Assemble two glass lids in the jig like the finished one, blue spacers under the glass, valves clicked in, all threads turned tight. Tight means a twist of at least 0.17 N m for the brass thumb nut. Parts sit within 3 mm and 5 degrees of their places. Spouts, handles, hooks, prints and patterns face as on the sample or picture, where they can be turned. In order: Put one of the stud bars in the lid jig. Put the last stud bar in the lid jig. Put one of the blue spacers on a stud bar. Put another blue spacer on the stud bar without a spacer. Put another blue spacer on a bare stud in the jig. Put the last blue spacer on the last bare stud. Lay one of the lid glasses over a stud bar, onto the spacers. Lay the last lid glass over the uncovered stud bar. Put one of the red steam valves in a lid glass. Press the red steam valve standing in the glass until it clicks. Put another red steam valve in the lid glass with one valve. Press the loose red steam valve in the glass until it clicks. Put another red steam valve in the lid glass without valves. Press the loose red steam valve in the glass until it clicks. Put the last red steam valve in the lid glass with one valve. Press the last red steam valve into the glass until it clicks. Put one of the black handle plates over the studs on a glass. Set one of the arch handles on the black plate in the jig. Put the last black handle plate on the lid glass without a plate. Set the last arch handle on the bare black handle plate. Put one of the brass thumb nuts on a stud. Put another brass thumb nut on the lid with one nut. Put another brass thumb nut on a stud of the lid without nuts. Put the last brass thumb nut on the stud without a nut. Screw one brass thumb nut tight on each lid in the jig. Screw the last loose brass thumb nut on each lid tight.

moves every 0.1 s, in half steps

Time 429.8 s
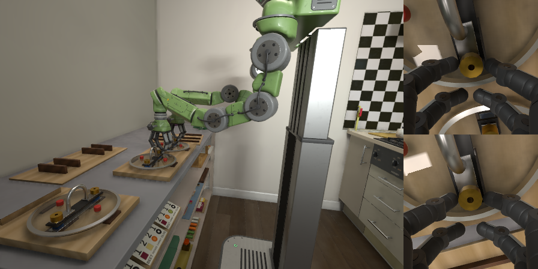C513 R464575535500600501408500540025t518480646i518521646m482514644r482485644e540506521 L453575475500600500409500542026t518522646i518479647m482489643r482512643e520531439

Rt500499500i500501500m500506502r500494502 Lm500491503r500508503
R503498501500496500500m500506502 L501498497500496500500i500499500m500493503r500507503
R501498510500476500500r500496501 L497498491500476500500m500495502r500505502
R496496520500456500500t500499501r500498501 L494498483500456500500
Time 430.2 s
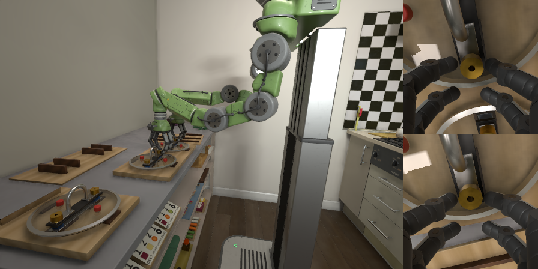C513 R464575535500600501406500534027t518479646i518522646m482521646r482480646e540507522 L453575474500600500407500536027t518522646i518478647m482480646r482520646e519531439

R484498520500466500500 L510498480500466500500
R473498513 L527498485500486500500
R485498499501498502500m500501500 L518498498
R504496486 L501498515
